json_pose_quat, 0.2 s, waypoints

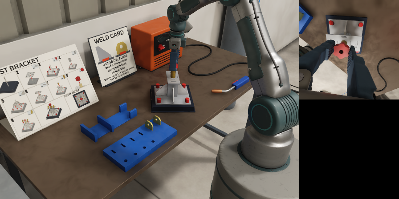R 621 -18 1011, 0 1 -100, 75 -66 -1, 39. Base. Camera -409 708 1640, 72 -42 -55, -49 -87 1
{"arm": {"position": [0.621, -0.018, 1.011], "rotation": [0.007, -0.911, -0.412, -0.001], "gripper": 0.039}, "base": [0.000, 0.000, 0.000]}

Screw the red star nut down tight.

{"arm": {"position": [0.618, -0.020, 1.012], "rotation": [0.001, -0.939, -0.343, -0.001], "gripper": 0.030}, "base": [0.001, -0.001, 0.000]}
